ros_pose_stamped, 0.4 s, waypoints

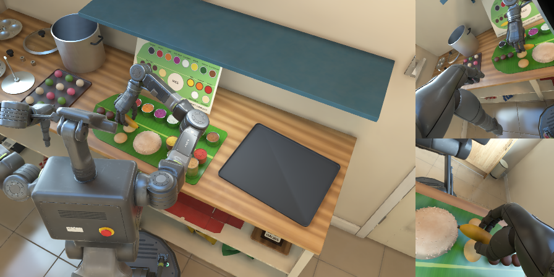R 469 -22 94, -1 1 -100, -75 66 2, 26, tips 16 26 124, 24 67 126, 6 67 125, -10 42 58, -22 41 52. L 225 159 324, 0 0 -100, -100 0 0, 96, tips 15 12 123, 21 -106 124, 4 -106 125, -13 -107 122, -28 -104 102. Base. Camera -517 -369 1307, 60 1 -80, 5 -100 3
right_pose: {position: {x: 0.4685, y: -0.0217, z: 0.0942}, orientation: {x: 0.409, y: -0.912, z: -0.007, w: 0.005}}
right_gripper: {position: 0.0259}
right_thumb: {thumb_x: 0.0159, thumb_y: 0.0260, thumb_z: 0.1243}
right_index: {index_x: 0.0235, index_y: 0.0667, index_z: 0.1258}
right_middle: {middle_x: 0.0063, middle_y: 0.0671, middle_z: 0.1249}
right_ring: {ring_x: -0.0104, ring_y: 0.0421, ring_z: 0.0575}
right_little: {little_x: -0.0218, little_y: 0.0412, little_z: 0.0521}
left_pose: {position: {x: 0.2246, y: 0.1585, z: 0.3242}, orientation: {x: 0.707, y: -0.707, z: -0.001, w: 0.000}}
left_gripper: {position: 0.0960}
left_thumb: {thumb_x: 0.0151, thumb_y: 0.0120, thumb_z: 0.1231}
left_index: {index_x: 0.0211, index_y: -0.1057, index_z: 0.1242}
left_middle: {middle_x: 0.0040, middle_y: -0.1062, middle_z: 0.1253}
left_ring: {ring_x: -0.0125, ring_y: -0.1069, ring_z: 0.1215}
left_little: {little_x: -0.0281, little_y: -0.1044, little_z: 0.1022}
base: {forward: 0.0000, left: 0.0000, turn_left: 0.000}

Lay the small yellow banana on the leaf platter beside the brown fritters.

right_pose: {position: {x: 0.4789, y: 0.0736, z: 0.0644}, orientation: {x: 0.502, y: -0.865, z: -0.006, w: 0.002}}
right_gripper: {position: 0.0107}
right_thumb: {thumb_x: 0.0169, thumb_y: 0.0322, thumb_z: 0.1232}
right_index: {index_x: 0.0235, index_y: 0.0630, index_z: 0.1251}
right_middle: {middle_x: 0.0062, middle_y: 0.0649, middle_z: 0.1242}
right_ring: {ring_x: -0.0106, ring_y: 0.0424, ring_z: 0.0575}
right_little: {little_x: -0.0211, little_y: 0.0404, little_z: 0.0528}
left_pose: {position: {x: 0.2246, y: 0.1591, z: 0.3240}, orientation: {x: 0.707, y: -0.707, z: 0.000, w: 0.001}}
base: {forward: -0.0002, left: -0.0002, turn_left: 0.000}
